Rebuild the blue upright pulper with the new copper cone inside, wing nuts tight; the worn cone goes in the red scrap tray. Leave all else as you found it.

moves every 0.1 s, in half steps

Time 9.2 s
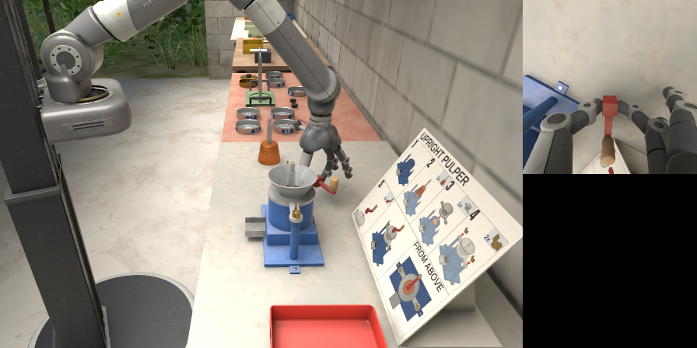C529 R539647498503600503584496554018t500478675i530597676m500519677r470597676e465507503

R504566507499506496500
R500538500
R500518500t500516494i500499500m500476490r500499500
R499506498t500505499m500493498
R497504499t500499500i500501500m500501500r500501500
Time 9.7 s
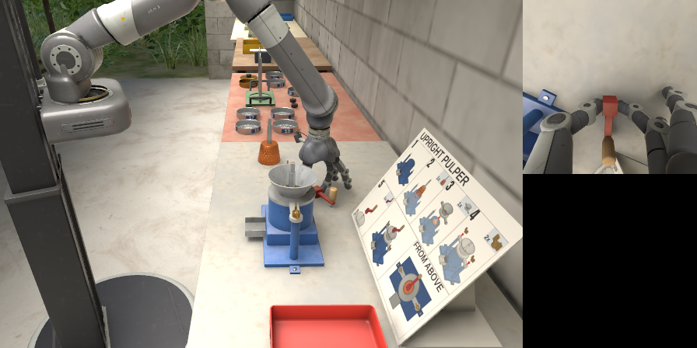C529 R539655499505600502585495553019t500477675i530596676m500520678r470596676e469514505

Rt500498500i500501500m500502500r500501500
Rt500496500m500502500
Rt500495500i500501499m500503499r500501499
Rt500490501i500514492m500507500r500514492
Rt500489501i500517490r500517490
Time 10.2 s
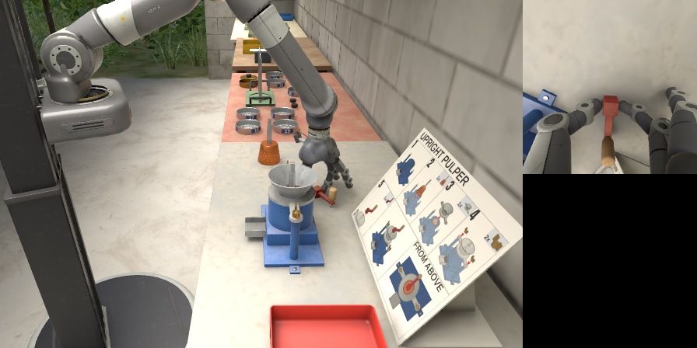C529 R539655499505600503585495553027t500474675i530601674m500525677r470601674e468514504

Rt500489501i500516490r500516490
R500500500t500491501i500512491r500512491
R498492501t500492501i500510492r500510492
R498476501t500495501i500508493r500508493
R500444500t500502500
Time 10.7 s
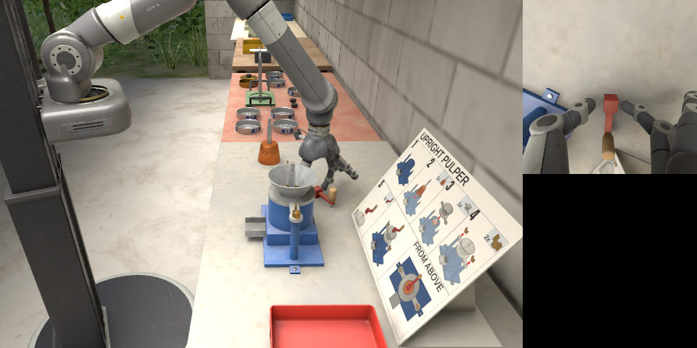C529 R539651499504600503585495553043t500463676i530622659m500529678r470622659e468512504

R499416498t500505500
R492404496501502502500i500502498r500502498
R484400488501506502500i500501499r500501499
R465398475500510500500t500502500
R443400463500516500500
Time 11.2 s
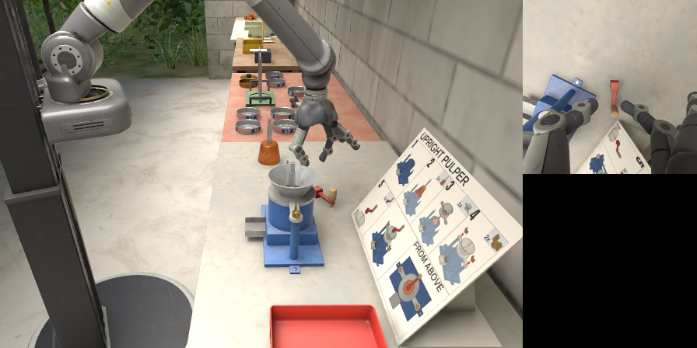C529 R533624495506600503588494548038t500468676i530624657m500529678r470624657e456494504

R423416453500520500500
R412438448500524500500
R409466444501526502500
R412486446501524502500
R424498452501520502500
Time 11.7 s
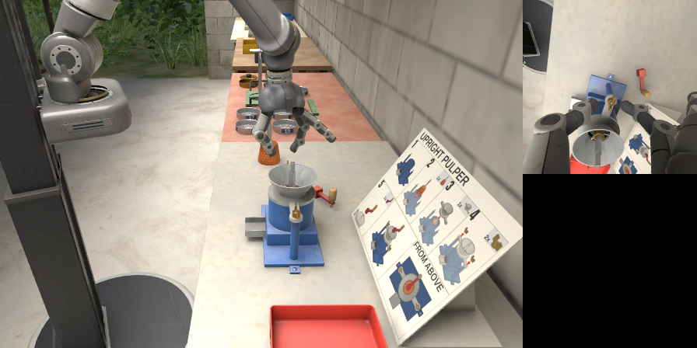C529 R509612481507600502596492527038t500468676i530624657m500529678r470625657e436476499

R441500464501516502500
R462502478501510502500
R482502489498504501500
R494500495498502501500
hold
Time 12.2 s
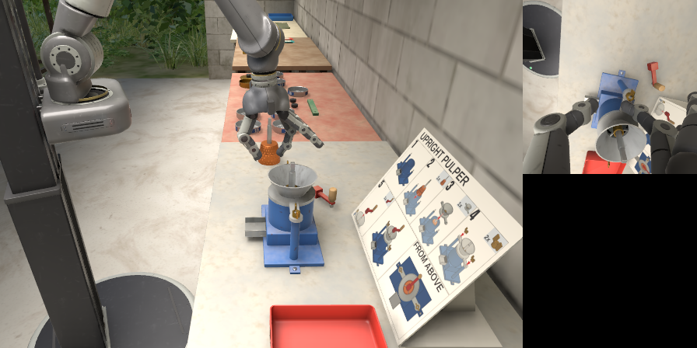C529 R502612476507600501598493521038t500468676i530624657m500529678r470625657e431473497

R500500500
hold
R500504500
R502520499
R501536497501500502500
R501544497
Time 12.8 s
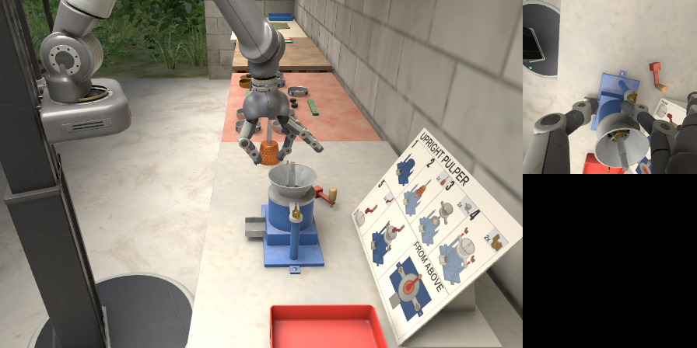C529 R502616476506600501598493521038t500468676i530624657m500529678r470625657e435475496

R501538497
R501522489
R504506480
R517498474
R531500478
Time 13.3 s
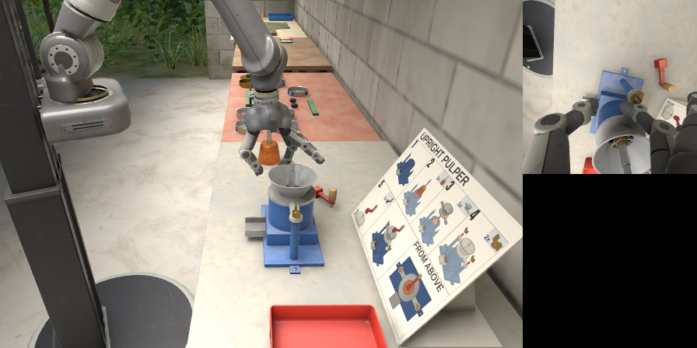C529 R504621472506600502598493521035t500468676i530624657m500526677r470625657e439478494

R544502495m500504501
R548502514m500505502
R535500537
R512500551m500505502e501502535
R482498550m500504501
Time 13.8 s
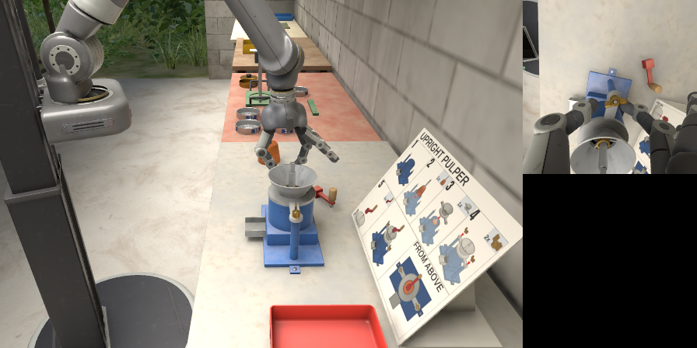C529 R513622477506600502598494521038t500468676i530624657m500530679r470625657e444481498

R459498536
R449498505
R452498479m500497499
R470500459m500494498
R494500447m500492498
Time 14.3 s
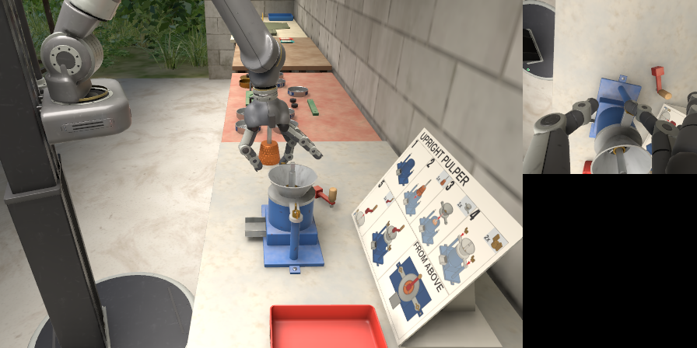C529 R502621478507600502597493521043t500468676i530624657m500534679r470625657e438477497

R524498451m500493498
R545500463
R553502496
R548502525m500504501
R527500546m500505502
